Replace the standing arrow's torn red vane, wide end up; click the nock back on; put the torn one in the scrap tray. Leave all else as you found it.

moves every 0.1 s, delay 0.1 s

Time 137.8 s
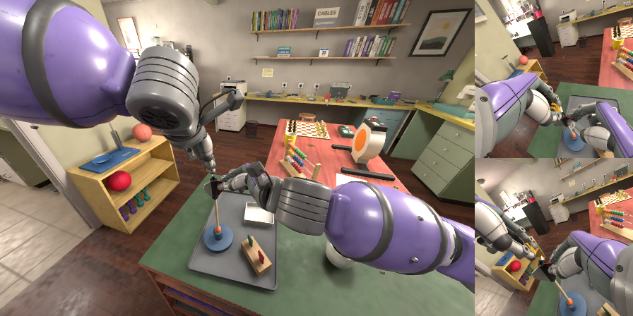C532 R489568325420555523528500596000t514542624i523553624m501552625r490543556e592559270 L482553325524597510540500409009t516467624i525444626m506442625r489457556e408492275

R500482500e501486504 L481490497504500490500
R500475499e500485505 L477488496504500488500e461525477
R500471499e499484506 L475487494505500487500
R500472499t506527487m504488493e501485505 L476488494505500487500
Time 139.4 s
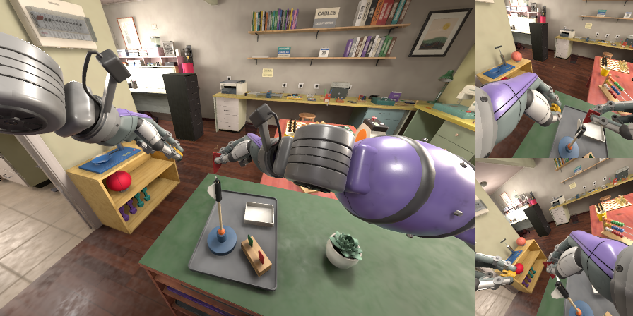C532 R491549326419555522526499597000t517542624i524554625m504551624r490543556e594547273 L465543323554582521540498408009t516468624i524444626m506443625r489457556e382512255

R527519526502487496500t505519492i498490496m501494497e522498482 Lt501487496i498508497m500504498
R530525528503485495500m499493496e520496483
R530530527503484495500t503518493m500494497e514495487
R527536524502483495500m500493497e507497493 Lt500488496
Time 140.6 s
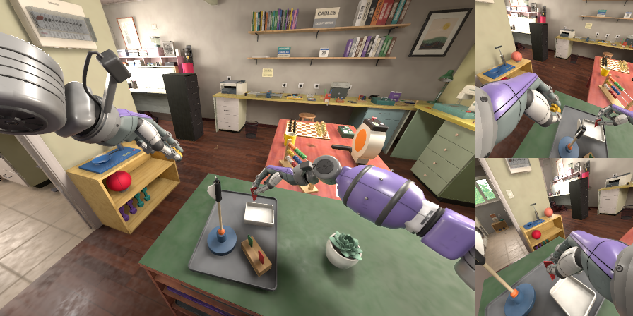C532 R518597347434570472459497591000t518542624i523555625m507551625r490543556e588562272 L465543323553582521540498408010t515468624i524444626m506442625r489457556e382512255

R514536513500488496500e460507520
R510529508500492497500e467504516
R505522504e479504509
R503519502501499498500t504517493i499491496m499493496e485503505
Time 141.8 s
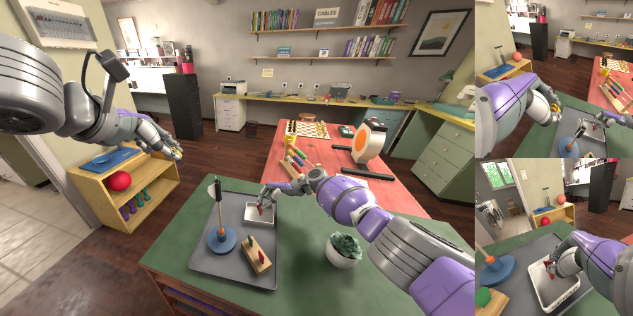C532 R523618352442573463445500584000t519542624i524555625m506551625r490543556e570566280 L465543322554582521540498408010t515468624i524443626m506442625r489457556e382512255

R500502499t501504499i499498499m500498499
R500500500t500499500i500501500m500501500
R500498500t500499500i500501500m500501500
R500494499t500498500i500502500m500502500
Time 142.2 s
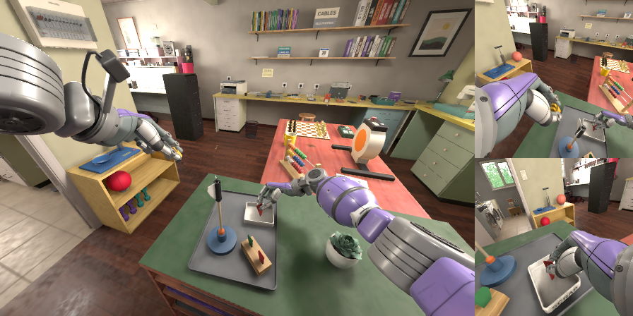C532 R523618352442573463445500584000t519541625i524557626m507552625r490543556e570566279 L465543322554582521540498408010t515468624i524443626m506442625r489457556e382512255

R500490498500499500500t500498500i500502500m500502500
R499488496500496500500t499494500i500505500m500506500r500499502
R497487492501492499500t498489500i500510500m500512501r500499505
R495489488502489499500t497484500i500514500m500516501r500499505
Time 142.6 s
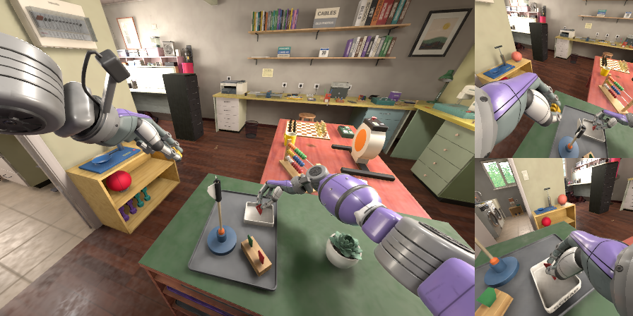C532 R523614350444573461442500582007t518537625i524560626m506557625r490542557e573564279 L465543322554582521540498408010t515468624i524443626m506442625r489457556e382512255

R494491482502485498500i500510500r500499506
R494493478502482498500i500505500m500507500r500499505
R494493474503482498500r500499504e508495499
R493492471504482498500e513496497
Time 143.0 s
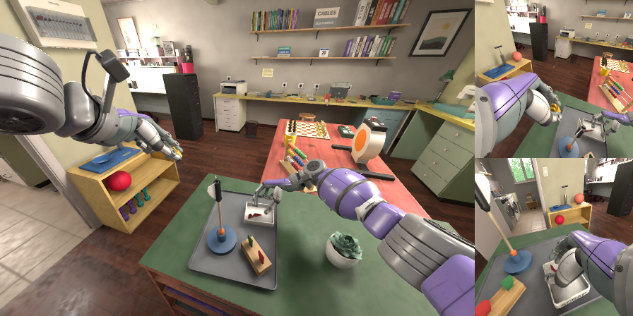C532 R521610342456576452425499566034t516523625i524572626m506571626r490541564e575563279 L465543322554582521540498408010t515468624i524443626m506442625r489457556e382512255

R494491468504481498500e515497494
R494491466504481499500r500500501e514499494
R494492465503482499500e513499494
R495493467503482499500
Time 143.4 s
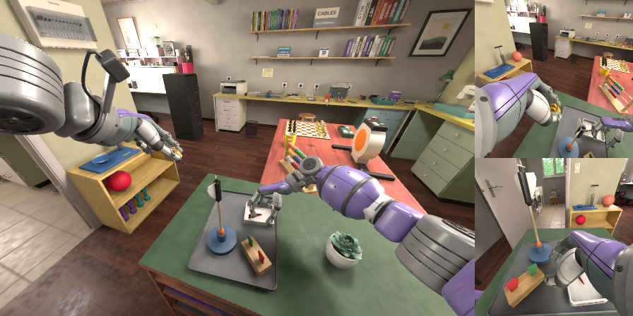C532 R518607328472581448410497544035t515522625i524572626m507571625r490540566e581562276 L465543322554582521540498408010t515468624i524443626m506442625r489457556e382512255

R495495470503481499500
R495496474503481499500
R495498481502482499500
R494500485501481499500
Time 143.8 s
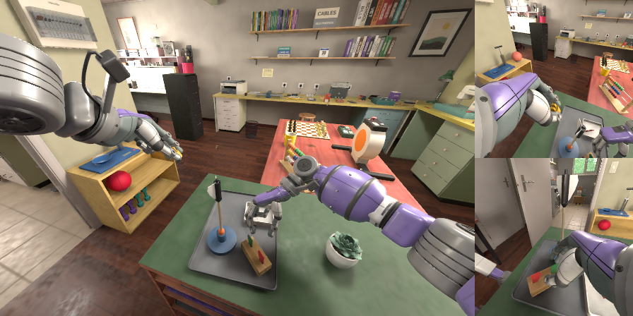C532 R517605315489584446402498517035t515522625i524572626m507571625r490540566e581562276 L465543322554582521540498408010t515468624i524443626m506442625r489457556e382512255

R494503490500481499500
R494504494499482499500
R494505497499481499500
R495507499499482499500
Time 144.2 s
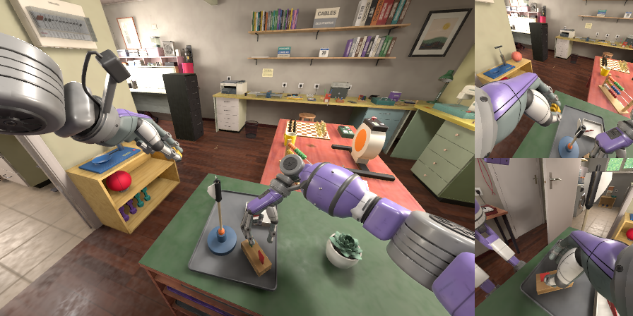C532 R515606311505584445401499489035t515522625i524572626m507571625r490540566e571561281 L465543322554582521540498408010t515468624i524443626m506442625r489457556e382512255

R495507500499482499500
R494507501499482499500
R494507502499483499500
R495507502499485499500
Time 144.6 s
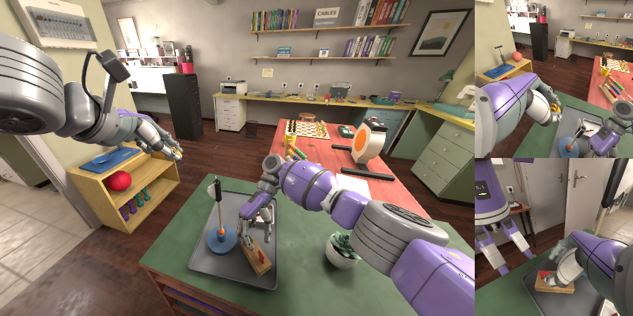C532 R514609312520583447407499464035t515522625i524572626m507571625r490540566e555559285 L465543322553582521540498408010t515468624i524443626m506442625r489457556e382512255

R497505502499489499500
R499502501499494499500
R500501500
hold
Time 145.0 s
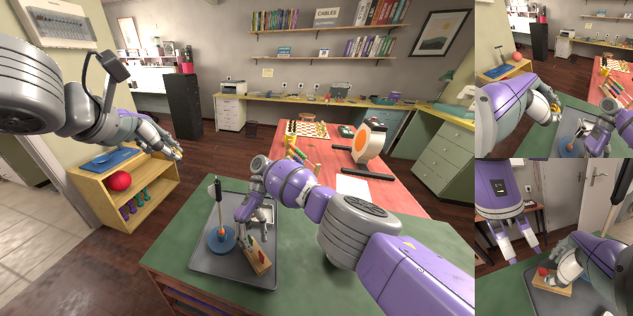C532 R513611312528581449413500451035t515522625i524572626m507571625r490540566e546558287 L465543322554582521540498408010t515468624i524443626m506442625r489457556e382512255

hold
R500502499t500506500i499494500m500495500
R501504498
R503506496i500494500m500495500
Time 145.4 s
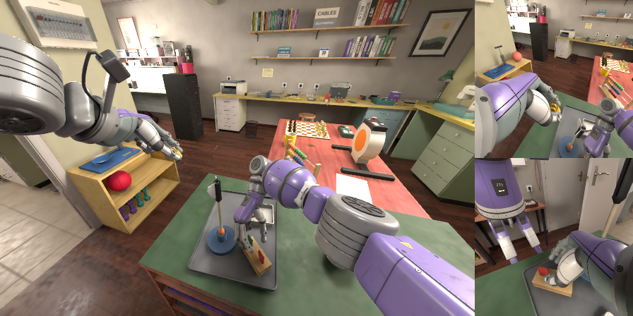C532 R513612312529581449413500451027t516526625i524568626m506568626r490540566e547559286 L465543322554582521540498408010t515468624i524443626m506442625r489457556e382512255

R504508494t499505500i500494500m500494500
R504509493t499505500i500494500m500495500
R504509493i500494500m500494500
R503507495t500505500i500494500m500494500e508501499
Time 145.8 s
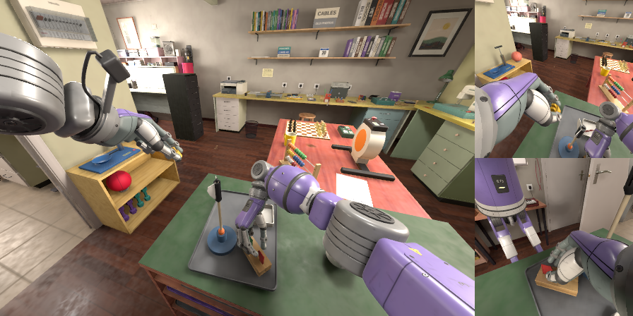C532 R515615309529581449413500451015t515531625i524561626m506562626r490540566e551562285 L465543322554582521540498408010t515468624i524443626m506442625r489457556e382512255

R502505497t500505500i500494500m500494500e505499500
Rt500505500i500494500m500494500e502500500
Rt500505500i500493500m500494500
Rt500505500m500494500
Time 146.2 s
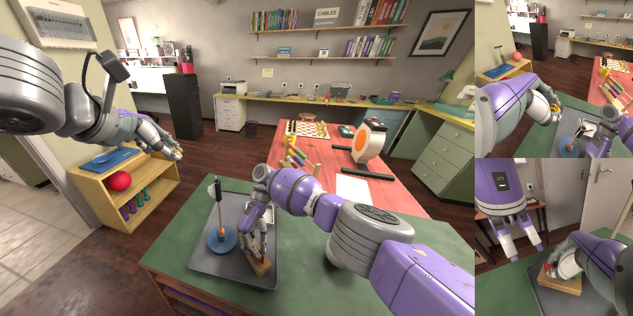C532 R515616308528581449413500451002t515537625i524554626m507554626r490540566e553562285 L465543322554582521540498408010t515468624i524443626m506442625r489457556e382512255

Rt500506499
Rt500503499i499496499m500498499
Rt501508497i498494498m499496498r500500499
R501498500t501514495i498491497m499494496r500500497 Lm500503499
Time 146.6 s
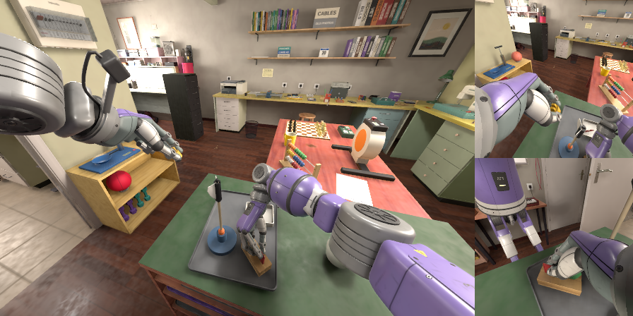C532 R515616308528581449413500451000t515538625i524551626m507552626r490540565e553562285 L465543322554582521540498408010t515468624i524443626m506442625r489457556e382512255

R501495500t501511496i498494498m499495497
R500490500r500500497
R499485500r500500497
R500481500
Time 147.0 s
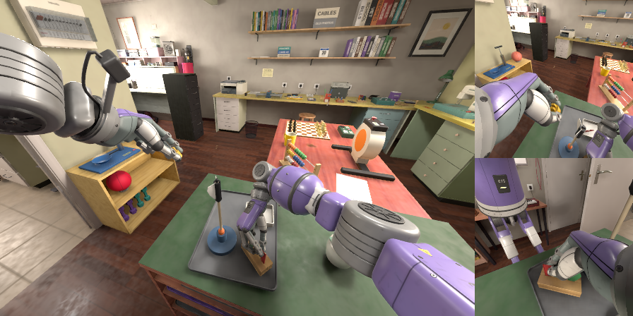C532 R515612308529581449413500451000t514539624i523550626m506552625r490541562e555560285 L465543322554582521540498408010t515468624i524443626m506442625r489457556e382512255

R500481500500501500500r500500497
R499482500500504500500
R499482501500508500500r500501497
R498485501500512501500
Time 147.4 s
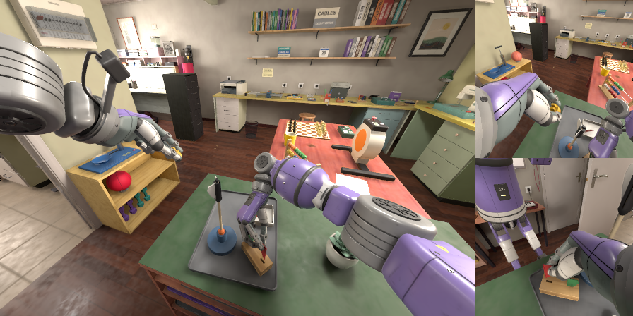C532 R515604308525582448410500456000t514539624i523550626m506552625r490541559e560558285 L465543322554582521540498408010t515468624i524443626m506442625r489457556e382512255

R497488501500515501500
R497488501500518501500i499496498r500501498e526499494
R497488501500518501500e527498493
R497488500499518501500
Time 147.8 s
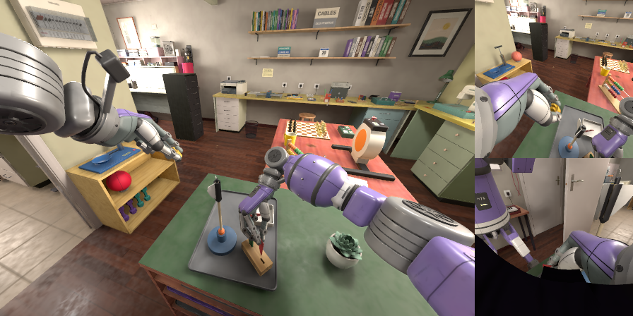C532 R513599309511582444402499479000t514538624i523549625m506552625r490542556e570557283 L465542322554582521540498408010t515468624i524443626m506442625r489457556e382512255

R497487499499518501500
R497486499500518501500
R497485499500518501500i500499499r500501500
R497484499499519501500
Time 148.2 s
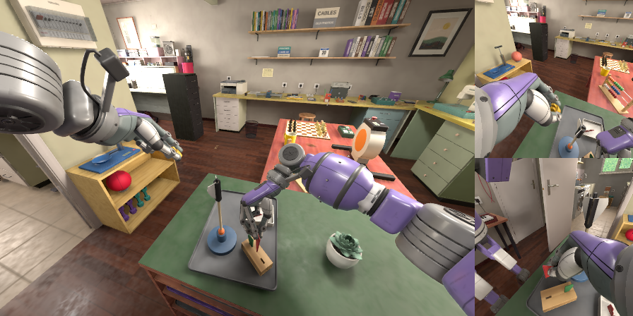C532 R511593308495582443400498506000t514538624i523549625m506552625r490542556e581557278 L465542322554582521540498408010t515468624i524443626m506442625r489457556e382512255

R497482498499519501500
R497481497499518501500
R496478496499518500500e523490487
R496475496499518500500e522486488
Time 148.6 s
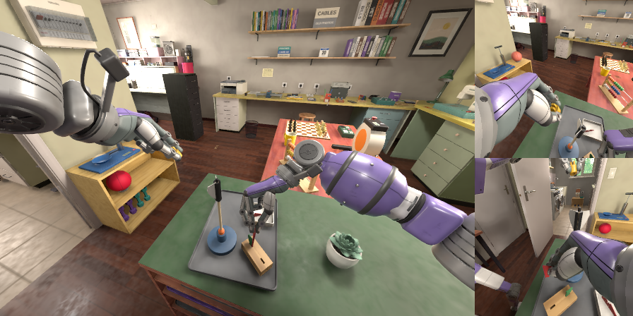C532 R509584307479581445406498533000t514538624i523549625m506552625r490543556e591555273 L465542322554582521540498408010t515468624i524443626m506442625r489457556e382512255

R495473496499519500500
R495472496498518500500
R495471497498518500500t502512496
R495472499499518500500t502514495i500498499m500494496
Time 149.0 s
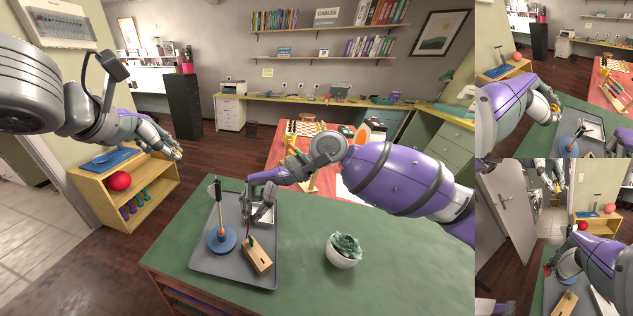C532 R506572306465580451418499557000t514538624i523549625m506552625r490543556e598549269 L465543322554582521540498408010t515468624i524443626m506442625r489457556e382512255

R494472500499518499500t502512496i500499500m500495497
R494475502499518499500
R494478504499519499500t502513496i499498499m499494497
R494481506499519499500t502514495i499495498e503479499
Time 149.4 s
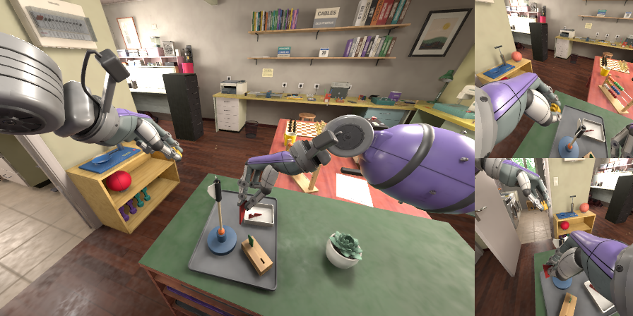C532 R503562307454580462437501577000t515539624i524551626m506552625r490543556e602541267 L465543322554582521540498408010t515468624i524443626m506442625r489457556e382512255

R494483507500518499500t501510496i499495498e502479500
R494486508500518499500t501509497
R494488509500518499500
R494490510501518499500
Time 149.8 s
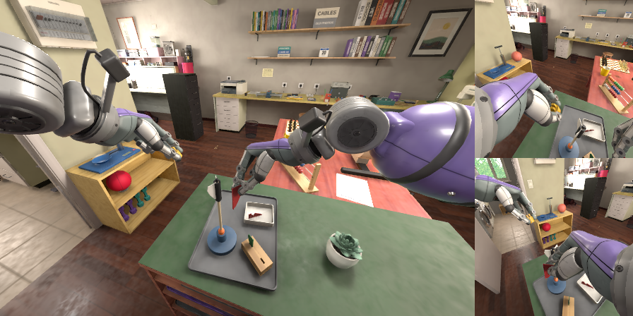C532 R500555311447581475460502592000t515539624i524550626m506552625r490543556e602533267 L465542322554582521540498408010t515468624i524443626m506442625r489457556e382512255

R494492511501518499500
R494492511500519499500
R493493511500519499500
R493494512501518500500
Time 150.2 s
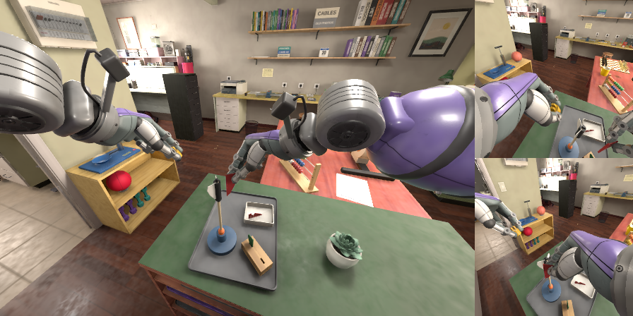C532 R497551316444582491486501599000t515539624i524550626m506552625r490543556e598529271 L465542322554582521540498408010t515468624i524443626m506442625r489457556e382512255

R494495512501518500500e486488510
R495495511501516499500
R495496509501514499500
R496498507500510500500
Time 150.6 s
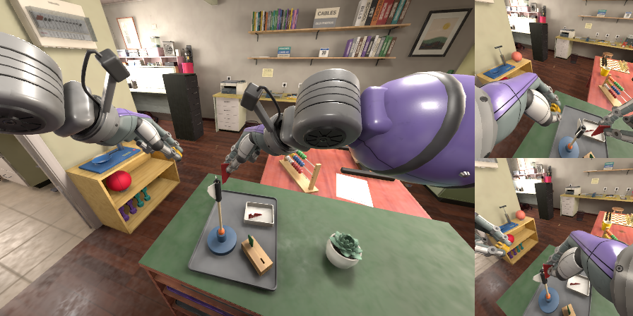C532 R495550322444583506510500599000t515539624i524550626m506552625r490543556e592524275 L465543322554582521540498408010t515468624i524443626m506442625r489457556e382512255

R497498504500506500500
R499499502500503500500
hold
hold
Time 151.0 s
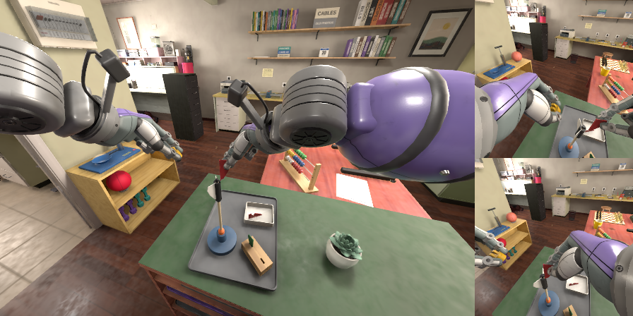C532 R494549323444582509516500599000t515539624i524550626m506552625r490543556e590524276 L465543322554582521540498408010t515468624i524443626m506442625r489457556e382512255

R500501500501502500500
R499502500502505500500
R498503500502508499500
R497504500502509499500
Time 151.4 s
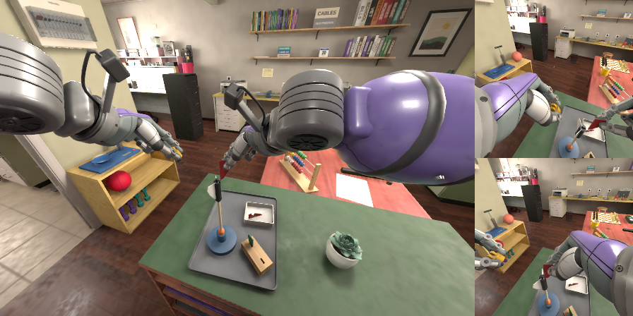C532 R494550323445582515523498597000t515539624i524550626m506552625r490543556e588523277 L465543322554582521540498408010t515468624i524443626m506442625r489457556e382512255

R497503500502508500500
R498503500502506500500
R498501500501503500500
hold
